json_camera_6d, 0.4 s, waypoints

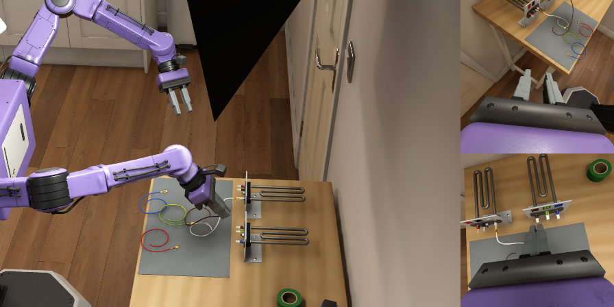R -16 156 1896, 58 65 49, -3 62 -79, 2. L -146 -135 2195, 32 94 -10, -89 26 -37, 28. Camera 2205, 3 -78 -62
{"right": {"position": [-0.016, 0.156, 1.896], "rotation": [0.815, -0.439, -0.378, -0.033, 0.617, -0.786], "gripper": 0.002}, "left": {"position": [-0.146, -0.135, 2.195], "rotation": [0.318, -0.206, -0.925, -0.893, 0.262, -0.366], "gripper": 0.028}}

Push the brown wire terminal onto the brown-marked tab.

{"right": {"position": [-0.008, 0.185, 1.918], "rotation": [0.812, -0.441, -0.381, -0.033, 0.617, -0.786], "gripper": 0.000}, "left": {"position": [-0.146, -0.136, 2.195], "rotation": [0.318, -0.206, -0.925, -0.893, 0.262, -0.366], "gripper": 0.028}}
